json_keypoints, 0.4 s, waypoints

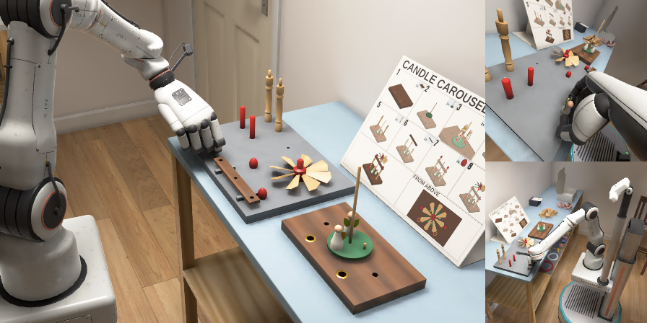R 487 280 843, 23 8 -97, 34 -94 0, 13, tips 24 41 155, 25 90 157, 9 62 105, -14 57 94, -30 56 84. Base. Camera 129 -967 1609, 29 80 -53, 94 -34 0
{"arm": {"points": [460.3, 270.4, 959.0, 481.8, 295.5, 842.4, 493.2, 264.3, 842.6], "thumb": [24.5, 41.2, 154.8], "index": [24.6, 89.7, 156.8], "middle": [9.1, 61.6, 105.0], "ring": [-13.9, 56.9, 94.0], "little": [-30.3, 55.6, 84.4]}, "base": [0.0, 0.0, 0.000]}

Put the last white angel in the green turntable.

{"arm": {"points": [460.3, 270.5, 959.0, 483.3, 291.4, 842.4, 491.7, 268.4, 842.5], "thumb": [24.6, 46.7, 154.9], "index": [26.0, 82.0, 156.9], "middle": [9.0, 61.9, 104.8], "ring": [-13.9, 57.3, 93.9], "little": [-29.7, 55.0, 83.8]}, "base": [-0.1, -0.1, 0.000]}
